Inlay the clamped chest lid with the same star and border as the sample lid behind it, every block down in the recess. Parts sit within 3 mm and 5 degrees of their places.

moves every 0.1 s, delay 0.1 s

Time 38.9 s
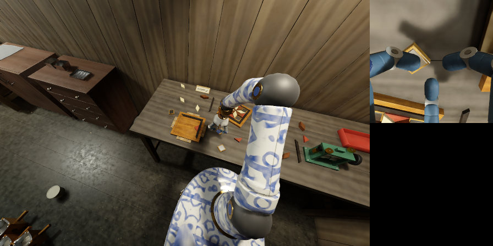C557 R557686356499600500447499585029t500478632i519511632m481511632e556558307

R564501486500541500500
R562500486499541500500
R561500487499542500500
R560500488500542499500
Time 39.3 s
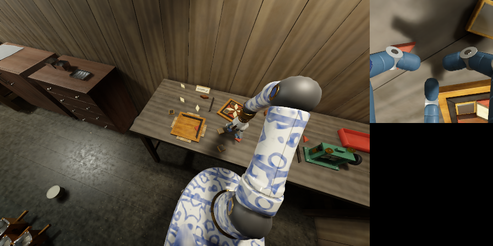C557 R584686351499600500506500600029t500478632i519511632m481511632e565559305

R559500488500541499500
R559500487500541499500
R560500487500542500500
R561500487500542500500
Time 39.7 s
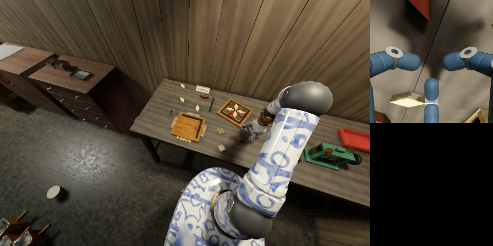C557 R609686346499600500563501578029t500478632i519511632m481511632e574563304

R562500487500541499500
R563500487500541499500
R565500486501541499500
R567501485501538499500
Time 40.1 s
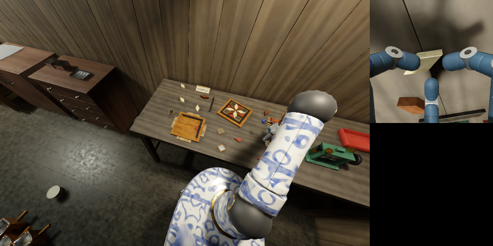C557 R636686340499600500596501527029t500478632i519511632m481511632e585571304

R567500485500535499500
R564501487500531499500
R560501488500527499500
R549504490501520499500
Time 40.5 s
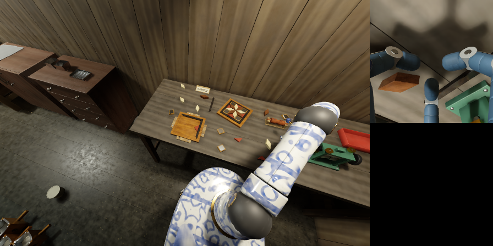C557 R663686334499600499598501480029t500478632i519511632m481511632e599587302

R535509493501512499500
R520509496500506499500
R508505499500502499500
hold
